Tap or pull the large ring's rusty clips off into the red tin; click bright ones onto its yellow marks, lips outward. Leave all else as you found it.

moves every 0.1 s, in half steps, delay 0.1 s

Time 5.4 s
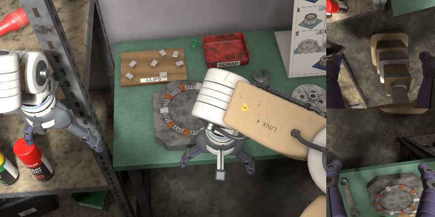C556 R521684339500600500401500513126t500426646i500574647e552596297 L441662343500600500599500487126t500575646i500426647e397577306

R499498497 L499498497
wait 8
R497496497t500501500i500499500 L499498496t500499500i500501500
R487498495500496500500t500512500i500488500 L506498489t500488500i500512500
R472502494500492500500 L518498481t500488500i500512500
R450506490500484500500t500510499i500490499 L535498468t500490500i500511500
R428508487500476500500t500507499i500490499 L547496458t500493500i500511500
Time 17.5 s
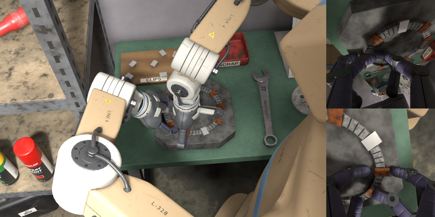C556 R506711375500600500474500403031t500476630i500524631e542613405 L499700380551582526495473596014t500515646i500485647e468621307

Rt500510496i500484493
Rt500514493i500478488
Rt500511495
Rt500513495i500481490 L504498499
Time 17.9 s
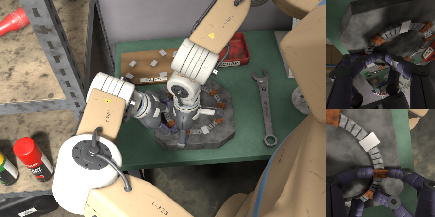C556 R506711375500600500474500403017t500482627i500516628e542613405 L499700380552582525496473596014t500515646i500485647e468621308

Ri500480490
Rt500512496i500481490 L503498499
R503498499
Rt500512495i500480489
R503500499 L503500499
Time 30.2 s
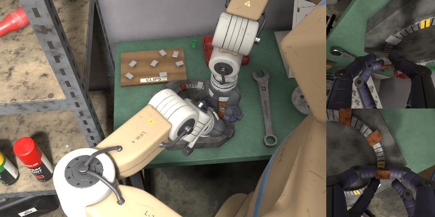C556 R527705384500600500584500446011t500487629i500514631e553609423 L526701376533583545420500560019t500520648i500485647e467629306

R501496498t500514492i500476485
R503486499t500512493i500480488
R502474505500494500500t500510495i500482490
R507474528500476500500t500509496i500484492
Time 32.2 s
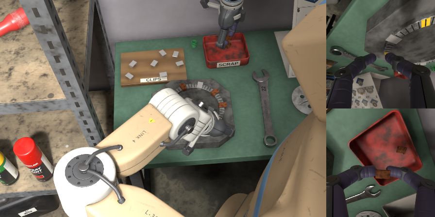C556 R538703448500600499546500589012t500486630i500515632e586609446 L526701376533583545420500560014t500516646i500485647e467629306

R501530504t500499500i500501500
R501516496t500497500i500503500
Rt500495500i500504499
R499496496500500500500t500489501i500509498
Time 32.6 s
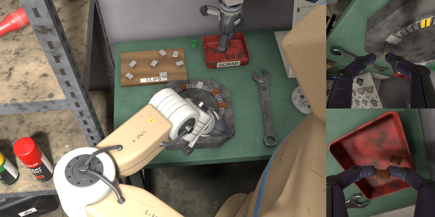C556 R538711451500600500538500593016t500485630i500518633e586615447 L526701376533583545420500560014t500516646i500485647e466629306

Rt500492500i500506498
Rt500496500
hold
Ri500499500
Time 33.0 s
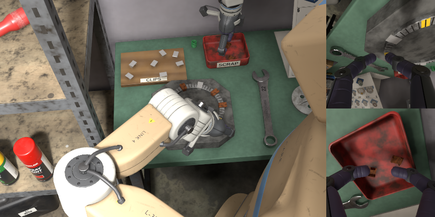C556 R538711451500600500538500593032t500476630i500524631e586615447 L526701376533583545420500560014t500516646i500485647e466629306

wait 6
R501496496
hold
hold
hold
R495498496500498500500 L497498497500498500500 B500501497
R485498495500496500500 L496498494500496500500 B500501492
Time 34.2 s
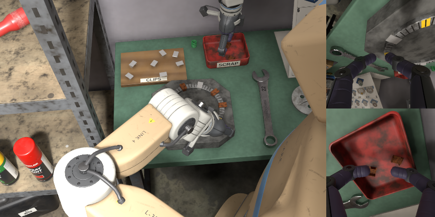C556 R538710451500600500538500593031t500476630i500523631e586614447 L526701376533583545420500560014t500516646i500485647e466629306

R479496494500496500500 L493498491500496500500 B499502488
R474496495500494500500 L490498492500494500500 B499503484
R473496492500492500500 L490496492500492500500 B499503483
R472496494502494501500 L490496492500494500500e493494491 B499503483
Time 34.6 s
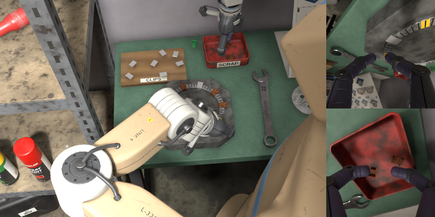C556 R538710451500600499538500593031t500476630i500523631e585615444 L526701376533583545420500560014t500516646i500485647e465629307

R476496496502494501500 L492498493500494500500e496494494 B500503484
R482496496 L494498494 B500502488
R491498497500498500500 L496498494500498500500 B500501493
R497496497
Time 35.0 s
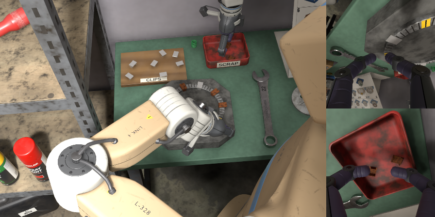C556 R538711451500600500538500592031t500476630i500523631e586615441 L526701376533583544420500560014t500516646i500485647e463628310

hold
hold
R501482496 L497488497500496500500
R498466493 L492480497499490497500
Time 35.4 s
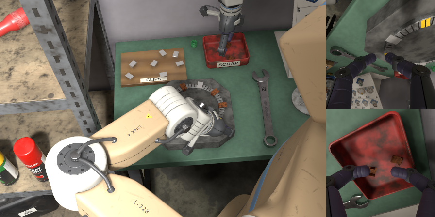C556 R538710451500600500538500593031t500476630i500523631e586614440 L526701376533583544420500560014t500516646i500485647e463627310

R486450474500504500500 L481482500494472494500
R473444450500510500500 L468488499491452490500
R458462427500514500500 L460494500491440488500
R448482409500518500500 L457496501492434487500
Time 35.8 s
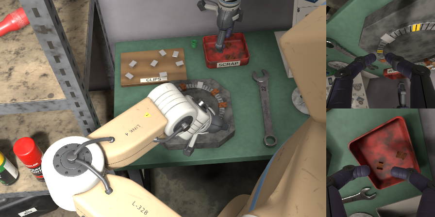C556 R535701446500600500541500591031t500476630i500523631e585610439 L521698376527584547409506541014t500516646i500485647e462626309

R444494401501520498500 L455496501495432485500
R441496400500520500500 L455498501499432485500e498496499
R441498400500520500500 L459500502502436484500
R444498401500520500500 L465502502504444484500
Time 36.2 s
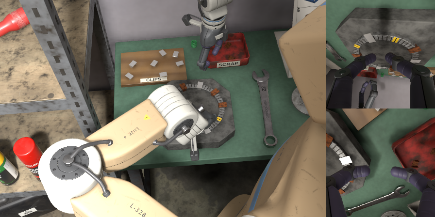C556 R523699425500600500554499584031t500476630i500523631e572610432 L511698377511583554402518492014t500516646i500485647e462626308

R443498399499520502500e434494436 L477508500502462488500
R443496399499520502500 L488510498502480494500
R442496400499520502500 L494506498
R442500400499520502500 L501500498500498500500
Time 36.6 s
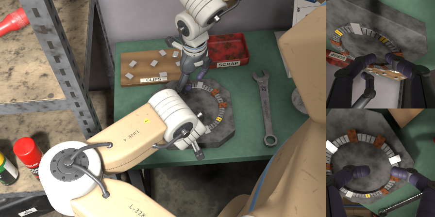C556 R510699404501600500566499575031t500476630i500523631e558609418 L505700378502582557410527464014t500516646i500485647e461628308

R448506409500518500500
R457512420500516500500
R473520450499510502500 L503498499
R492524482
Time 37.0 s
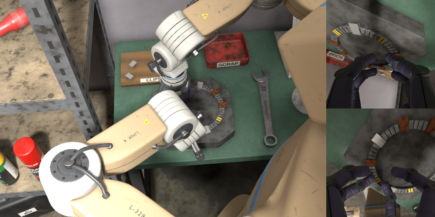C556 R498701384501600500576499565031t500476630i500523631e546614400 L504700378501582557411527463014t500516646i500485647e461628308

R501516498
hold
hold
hold
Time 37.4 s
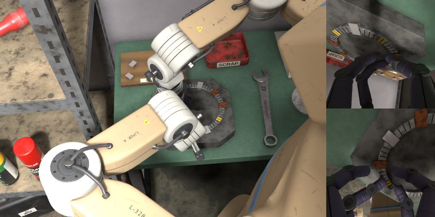C556 R497705381500600500577500564031t500476630i500523631e545616398 L504701378501582557411527464014t500516646i500485647e461628308

hold
R504498501
R505498504 L504496501
hold
hold
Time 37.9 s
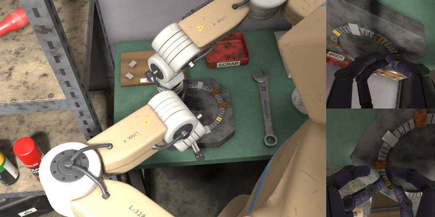C556 R497705382500600500577500564031t500476630i500523631e545616399 L504700378501582557411527464014t500516646i500485647e461628308

hold
R503510499 L501498498
R503522499 L501500498
R503522499
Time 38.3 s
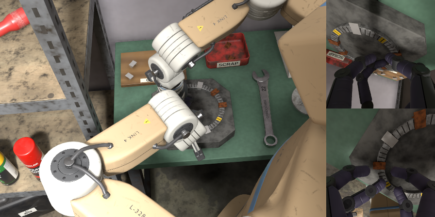C556 R497706382500600500577500564031t500476630i500523631e545617399 L504700378501582557411527464014t500516646i500485647e461628308

R503520499
R503514499t500504498i500493497
R504508499t500503500i500497500
Rt500505498i500491496
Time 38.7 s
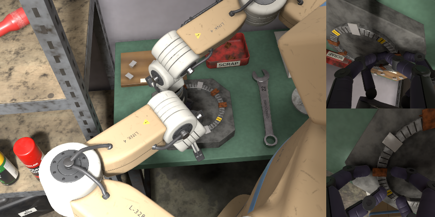C556 R496711382500600500577500564029t500477630i500522630e544620398 L504701378501582557411527464014t500516646i500485647e461628308

Rt500510496i500485493
Rt500511496i500484492
Rt500513494i500482490
hold
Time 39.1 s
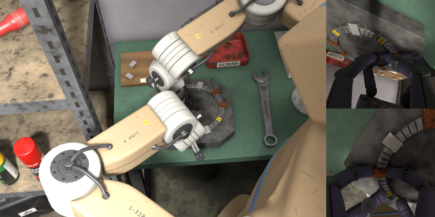C556 R497711382500600500577500564017t500482628i500515628e544621398 L504701378501582557411527464014t500516646i500485647e461628308

Rt500514493i500480489
R502500501t500515493i500479489
Rt500515492
hold
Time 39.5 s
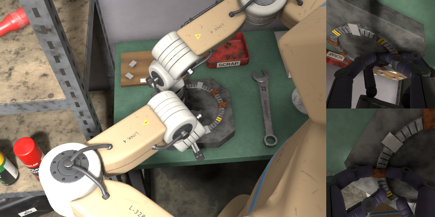C556 R496711382500600500577500564016t500482629i500515628e544620398 L504701378501582557411527464014t500516646i500485647e461628308

L502498501
Rt500514492i500482491 L502500501
R504498499 L503504499
R504494499 L503510499
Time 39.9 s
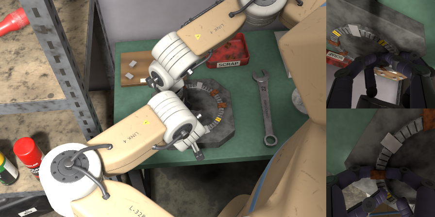C556 R496711382500600500577500564012t500484628i500512626e544621398 L504701378501582557411527464014t500516646i500485647e461628308

R503490499 L503512499
R503486499 L503514499
R503482499 L504516499t500502501
R503478499t500515489i500481489 L507518498t500504502
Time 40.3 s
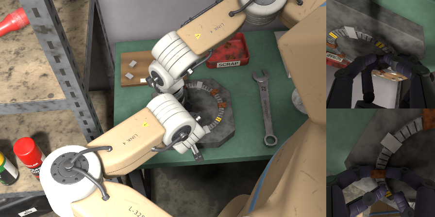C556 R497710382501600500577499564012t500484631i500513628e544620398 L503703378501582558411527463010t500511644i500485647e461630308

R501474498 L509518499t500507503
R498470499i500480487 L509518499t500509505
R502472501t500513491i500479487 L506514500t500510505
R504484501 Lt500511505
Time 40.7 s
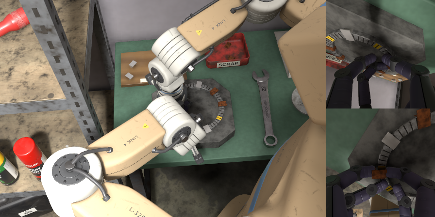C556 R496707382500600500577500564011t500486629i500514629e544618398 L504704378500582558411526463008t500510643i500485647e461631308

R502488501 L506512500t500513506
L505508498t500515506
L505496498t500516506
L503480497t500517506
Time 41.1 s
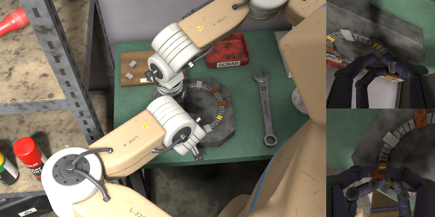C556 R496705382500600500577500564011t500485629i500513629e545616398 L504704378501581558411527464008t500510644i500485647e461631308

L501474498t500516505
Lt500506502
L504492499t500493498
Lt500490497
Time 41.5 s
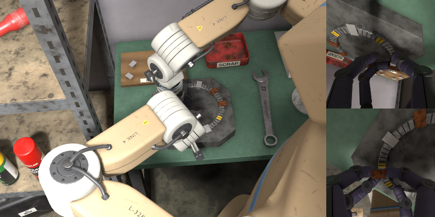C556 R496705382500600500577500564011t500485629i500513629e545616398 L504701378501582557411527463025t500527650i500485647e461629308

R504498499 Lt500491497
hold
R504496499t500511493i500481488
R504482501t500509495i500484491
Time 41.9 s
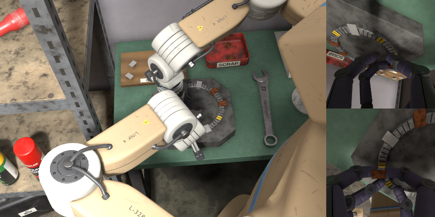C556 R496705382500600500577500564011t500485629i500513629e545616398 L504700378501582557411527464015t500516647i500485647e461628308

R507470509500496500500t500507496i500487493
R527470537500484500500t500506497i500489495
R546478568500474500500t500506497i500491496
R557488589500466500500t500506497i500492496 L510494508500498500500
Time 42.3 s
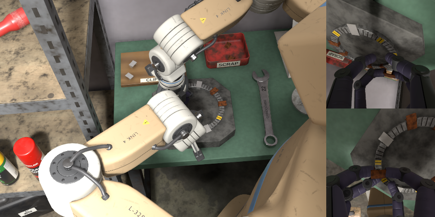C556 R498700385500600500573500568012t500484630i500513628e547613402 L504700378501582557411527464014t500516647i500485647e461628308

R561494595500462500500t500505497i500493496 L522490516499498497500
R563496595501462498500 L541490534498496495500e533488539
R561498595501462498500i500493497 L560492552497492490500
R560498594500462500500t500504498 L573494563496490488500
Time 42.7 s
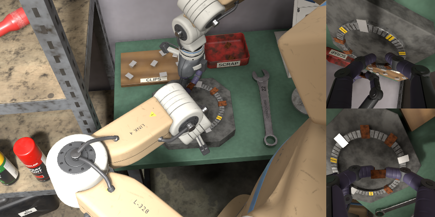C556 R512699408500600500549500587013t500484630i500513628e563607423 L510699384502583556413529461014t500516647i500485647e468627317

R561498595500462500500i500494497 L578496567494490487500
R560498594501462498500 L574498565495490490500
R558498591501462498500 L565500555497492490500
R558498591501462498500 L546500538498494493500
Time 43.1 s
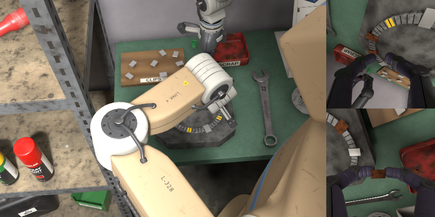C556 R524699427500600500525500597013t500483630i500513629e574606431 L525699397505585553418534454014t500516646i500485647e480628327

R556504591501462498500 L527502520499496496500
R546524574502468501500 L511500506
R536546553502476501500t500503498i500495498
R520548528t500501499i500498499
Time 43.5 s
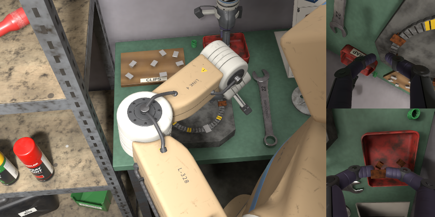C556 R536702447500600500498500600013t500483630i500513628e584606437 L532700403506585552421536451014t500516646i500485647e488629332

R507538509t500499500i500501500
R501518496t500497500i500503500
Rt500495500i500505500
R501496496500498500500t500493500i500509501
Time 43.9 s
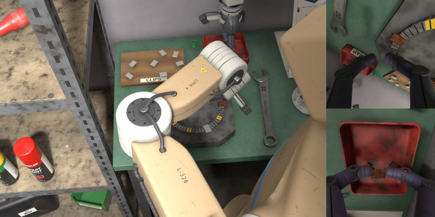C556 R538710451500600500493500600017t500481630i500515629e585612439 L532700403507585552421537451014t500516646i500485647e487629332

Rt500495500
Rt500498500
Ri500502501
Rt500501500
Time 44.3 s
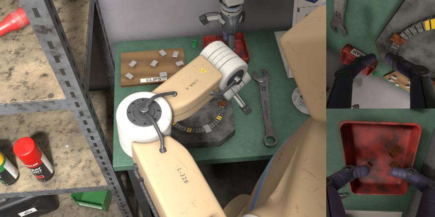C556 R538710451500600500492500600031t500475630i500523630e585611439 L532700403507585552421536451014t500516646i500485647e488629332

hold
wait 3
R499496496 L499498496
R498496493 L498498495
hold
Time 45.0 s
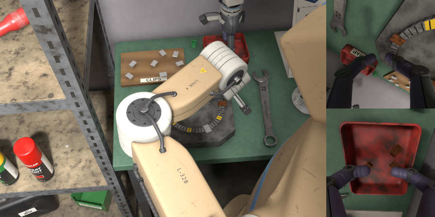C556 R538710451500600500493500600031t500476630i500524630e585611439 L531700403507585552421536451014t500516646i500485647e487629332

hold
hold
R501484498
R500470494500504500500
R494460475500514500500e497474490
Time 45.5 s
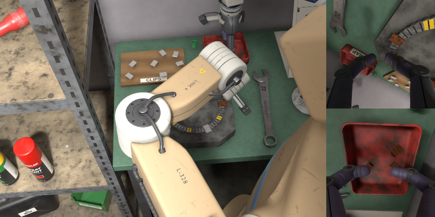C556 R538708450500600500493500600031t500476630i500524630e585610439 L531700403507585552421536451014t500516646i500485647e487629332

R487456453500526500500
R480468431500540500500
R476484415500550500500
R476496413501552498500
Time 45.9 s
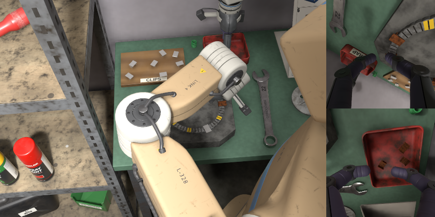C556 R535702441499600500512500599031t500476630i500524630e584606437 L531700403507585552421536451014t500516646i500485647e487629332

R475498410500552500500
R476498408500554500500
R476498413500554500500
R477500417498550499500
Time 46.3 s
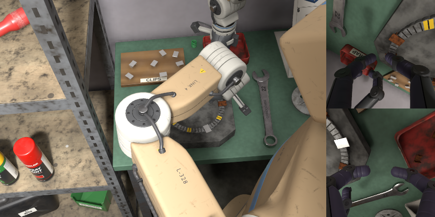C556 R530701422500600501550499587031t500476630i500524630e577607433 L531700403507585552421536451014t500516646i500485647e487629332

R480504427498544499500
R487510453500528500500
R496516477499512502500
R499510491499504502500
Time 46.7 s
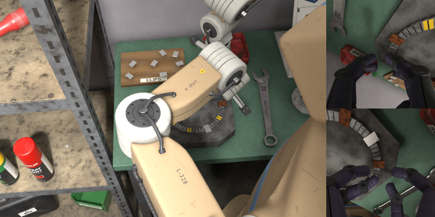C556 R525703408501600501574499568031t500476630i500524630e568610429 L531700403507585552421536451014t500516646i500485647e487629332

hold
hold
R501510496
R499522496 L499498496
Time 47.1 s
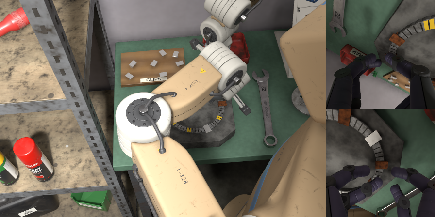C556 R525705407500600500575500566031t500476630i500524630e568611429 L531700403507585552421536451014t500516646i500485647e487629332

R499522497
R501518498
R501512496t500504498i500494498
R501508496t500503500i500497500 L501498496
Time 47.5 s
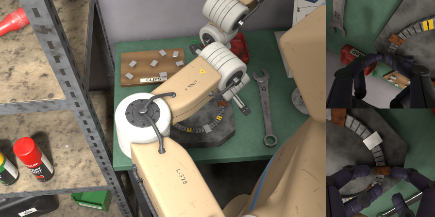C556 R525710407500600500575500566031t500476630i500524630e567614429 L531700403507585552421536451014t500516646i500485647e487629332

Rt500506498i500491497
R501500498t500510495i500484492
Rt500512494i500481489
Rt500510495i500483490
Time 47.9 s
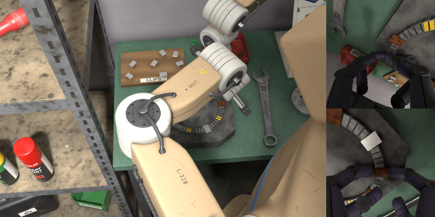C556 R525711407500600500575500566018t500482628i500517628e566615429 L531700403507585552421536451014t500516646i500485647e487630332

Rt500513494i500480489
hold
Rt500513495i500479489
R501498498i500480489
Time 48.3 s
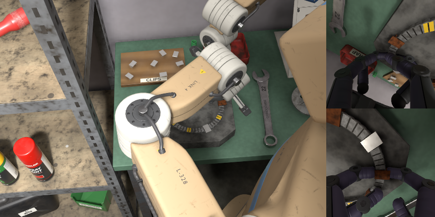C556 R525711407500600500575500566012t500486626i500514628e566615429 L531700403507585552421536451014t500516646i500485647e487630332

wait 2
L499502497
R501496498 L499508497
R501492498 L501512498
R501488496 L501512496
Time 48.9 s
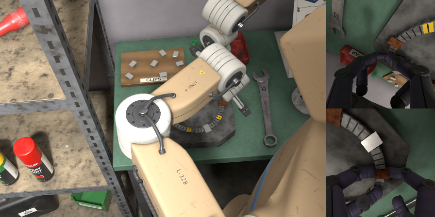C556 R525711407500600500575500566012t500486627i500514629e566615429 L531701403507585552421536451014t500516646i500485647e487630332

R501484496t500514494i500478486 L501514496
R499480496t500514493i500476484 L503516497t500503501
R499476497 L503516497t500506502
R497472497t500514492i500473480 L503516497t500509504
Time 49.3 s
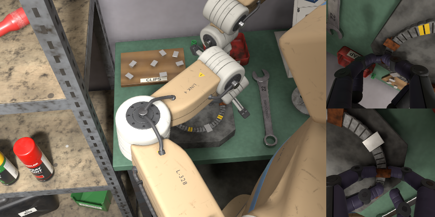C556 R525710407500600500575500566012t500488629i500516632e567615429 L531703403506585553421536451008t500509643i500485647e487632332

R495470496t500514490i500472480 Lt500512506
R496468494 L506514496t500516508
R501480496 Lt500515506
L501508496t500516506
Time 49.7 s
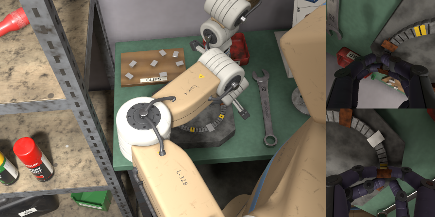C556 R525705407500600500575500566011t500489628i500516632e568612429 L531704403506585553421537451007t500509643i500485647e487632332

R500496500 L501502496t500518506
L501486496t500519507
L501474496t500518506e502476501
L499478496e498484499
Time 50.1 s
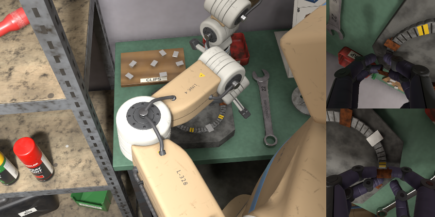C556 R525705407500600500575500566011t500489628i500516632e568611429 L531702403507585552421537451015t500516646i500485647e487631332

Lt500501500e498492499
Re499496497 Lt500491497
L501496498t500489497
Lt500492497
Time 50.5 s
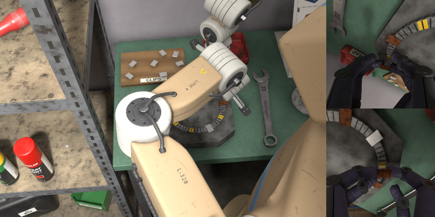C556 R525705407500600500575500566011t500489628i500516632e568611429 L531700403507585552421536451023t500524649i500485647e487628332

R501496498t500513494i500475484 L501498496502502501500
R503486503500498500500t500510495i500478487 L502498490503508503500t500498499
R506478513500494500500t500509496i500481489 L502498484507516509500
R514480543500480500500t500508496i500483491 L504498472514532520500
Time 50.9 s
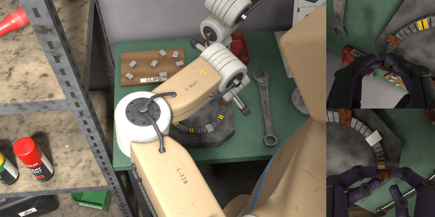C556 R525704407500600500574500567011t500488629i500516632e568610429 L531700402507584553419536453015t500516646i500485647e487628331

R523486577500468500500t500507496i500484492 L506500460519546530500
R531492596500462500500t500507496i500486492 L507500456522550533500
R533496603500458500500t500507496i500487493 L507500458522548533500
R532498601503458499500 L503502469516534525500
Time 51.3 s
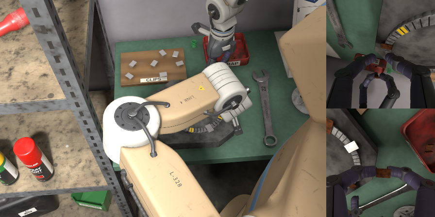C556 R531701426500600499556501583012t500487630i500516632e580607436 L533700394509577563403520489014t500516646i500485647e480627327

R532502601503458499500t500506497i500488494 L501504479509522516500
R529516591502462501500e522520516 L502502488504510508500
R524534575502468501500t500505498i500491496e510530514
R514538539500482500500t500502499i500497499e497534509
